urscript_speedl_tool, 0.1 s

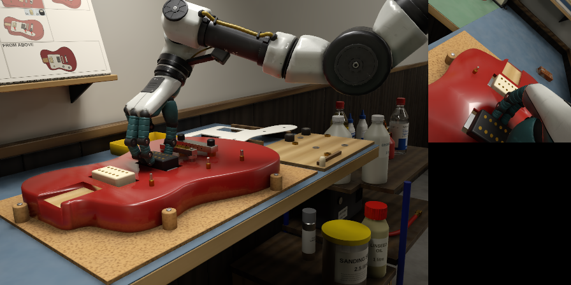R -109 187 698, 0 100 0, -66 0 -75, 33, tips 16 23 125, 24 70 126, 6 70 125, -10 43 56, -22 42 51. Base. Camera 258, -1 24 97, 100 4 0

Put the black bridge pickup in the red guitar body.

speedl(in_tool([-0.003, 0.002, 0.010, 0.00, 0.00, 0.00]), a=5)
rq_move(208)
set_thumb([0.000, 0.000, 0.000])
set_index([0.000, 0.000, 0.000])
set_middle([0.000, 0.000, 0.000])
set_ring([0.000, 0.000, 0.000])
set_little([0.000, 0.000, 0.000])
set_base([0.000, 0.000, 0.00])
